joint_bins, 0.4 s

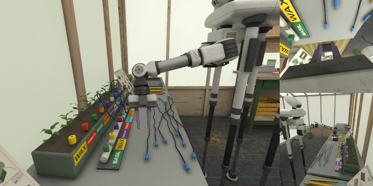R joints -81 100 105 83 -72 -82 77, 661 496 136, -7 49 -87, -99 -14 0, 30. Torso joints 679. Base. Camera 630 975 413, 9 -96 -28, -100 -8 -2

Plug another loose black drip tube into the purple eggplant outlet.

128 112 161 144 193 151 102 106 128 128 128 128
